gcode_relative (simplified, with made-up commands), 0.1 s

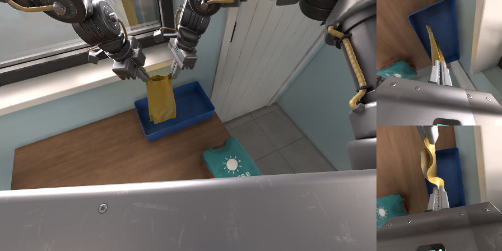R 559 25 316, -4 35 -93, 91 39 11, 2. L 522 124 344, 20 -25 -95, 96 -16 24, 3. Base. Camera 116 -4 726, 48 -3 -88, -6 -100 0

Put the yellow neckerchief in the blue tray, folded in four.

T1 G91 G1 X1.0 Y-2.7 Z3.6 A-0.6 B-0.3 C-0.5 S0.0
T2 G91 G1 X0.0 Y-1.6 Z-0.1 A-0.2 B0.2 C2.5 S5.7
